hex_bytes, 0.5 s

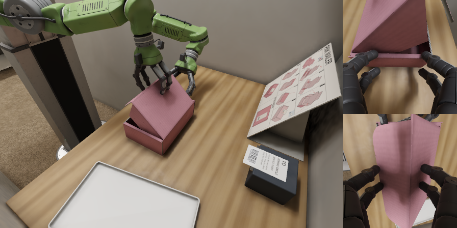R -52 362 535, 16 98 -9, 84 -19 -50, 71, tips 18 -43 147, 18 45 147, -18 44 147, -18 -40 147. L 32 443 621, -37 68 -63, -86 1 51, 76, tips 18 46 146, 18 -47 146, -18 -46 147, -18 46 147. Base. Camera 1318, 2 68 73, 100 -3 0

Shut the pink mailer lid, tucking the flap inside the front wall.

8088097F57E980180378280080080080080080080080080080080080083A7CB7AE81F8368105DE80080080080081E7FD800800800800800800800800800
